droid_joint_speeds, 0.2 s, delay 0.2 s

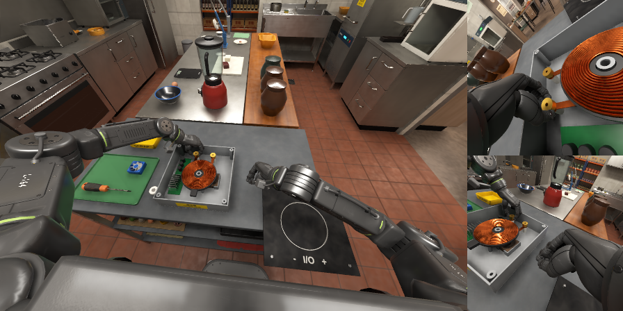R joints 32 40 -56 135 28 -74 73, 398 -23 152, -6 43 -90, 99 16 1, 0, tips 13 35 102, 20 41 105, 5 40 105, -8 35 51, -18 34 46. L joints 77 48 -103 75 120 -40 -57, 567 229 59, 0 2 -100, -43 90 2, 17, tips 12 -24 104, 20 -54 105, 5 -54 104, -8 -34 51, -18 -33 45. Torso joints 821. Base. Head 6 51. Camera 128 8 624, 62 6 -78, 10 -99 0

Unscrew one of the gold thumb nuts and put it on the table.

[-0.01, 0.00, -0.01, -0.01, -0.02, 0.01, 0.00, 1.00, 0.000, 0.000, 0.000, 0.000, 0.000, 0.000, 0.000, 0.000, 0.000, 0.000, 0.000, 0.000, 0.000, 0.000, 0.000, 0.15, 0.00, -0.23, 0.37, -2.35, 0.03, 3.20, 0.98, 0.005, -0.002, -0.004, 0.000, 0.000, 0.000, 0.000, 0.000, 0.000, 0.000, -0.004, -0.008, -0.002, -0.005, -0.003, 0.007, 0.000, 0.000, 0.00, 0.00, 0.00]
